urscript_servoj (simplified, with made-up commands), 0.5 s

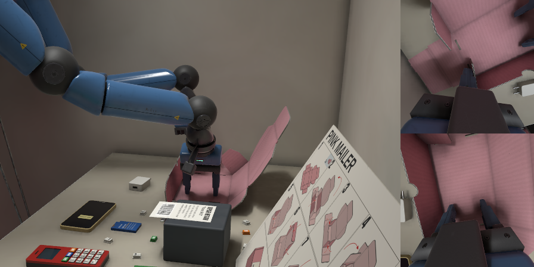R joints -20 37 43 20 -72 -72, 602 52 819, 2 36 -93, 100 -5 0, 59. L joints 4 17 82 7 -90 -43, 575 220 848, 17 -11 -98, -64 -77 -2, 0. Torso joints 724. Base. Camera 663 -1057 1233, -6 97 -24, 100 7 3
right: servoj([-0.3465, 0.6415, 0.7479, 0.3574, -1.2620, -1.2612])
right: rq_move(95)
left: servoj([0.0625, 0.2941, 1.4360, 0.1208, -1.5660, -0.7462])
left: rq_move(255)
set_torso([0.724])
set_base([0.000, 0.000, 0.0000])

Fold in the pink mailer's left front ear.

right: servoj([-0.3466, 0.6544, 0.6968, 0.3616, -1.2344, -1.2739])
right: rq_move(93)
left: servoj([-0.0339, 0.2399, 1.4706, 0.1092, -1.5366, -0.9109])
set_base([0.000, 0.000, 0.0005])
